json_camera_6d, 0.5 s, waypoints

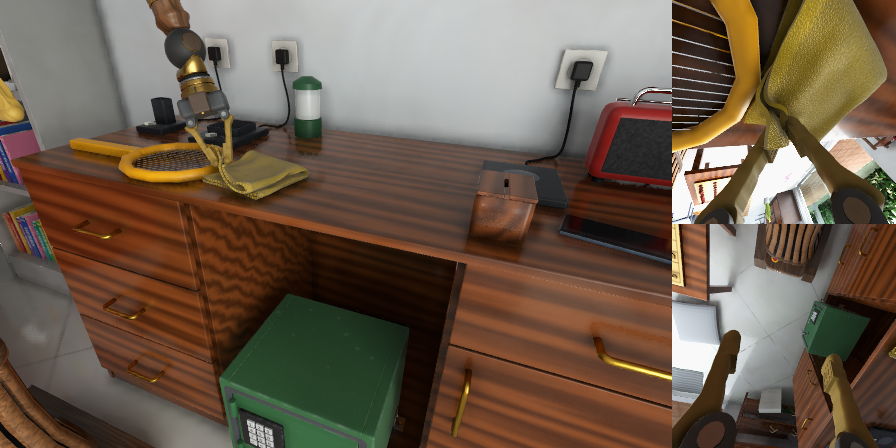R -312 -78 275, -1 88 48, 37 -44 82, 100. L -225 -128 722, 27 95 17, 96 -29 8, 4. Camera 1043, 1 -88 -48
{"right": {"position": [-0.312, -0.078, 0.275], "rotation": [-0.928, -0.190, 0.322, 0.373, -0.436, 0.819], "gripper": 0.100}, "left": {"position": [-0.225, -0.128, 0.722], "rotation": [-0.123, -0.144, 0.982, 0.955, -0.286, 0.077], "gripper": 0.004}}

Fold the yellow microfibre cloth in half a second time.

{"right": {"position": [-0.312, -0.078, 0.275], "rotation": [-0.928, -0.189, 0.323, 0.374, -0.437, 0.818], "gripper": 0.100}, "left": {"position": [-0.228, -0.116, 0.733], "rotation": [-0.114, -0.155, 0.981, 0.957, -0.282, 0.066], "gripper": 0.000}}
